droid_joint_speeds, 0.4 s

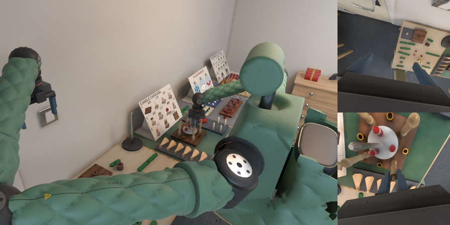R joints 60 90 -86 122 -105 68 -85, 512 -552 143, 1 0 -100, -86 -50 -1, 18. L joints 109 58 -91 102 103 -103 45, 742 363 575, 0 0 -100, 0 -100 0, 110. Torso joints 770. Base. Camera -8 764 1051, 42 -75 -50, -85 -52 6

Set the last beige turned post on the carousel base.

[-0.01, -0.01, 0.00, -0.01, -0.01, -0.01, 0.00, 1.00, 0.00, 0.00, 0.00, 0.00, 0.00, 0.00, 0.00, 0.00, 0.000, 0.000, 0.000, 0.000]
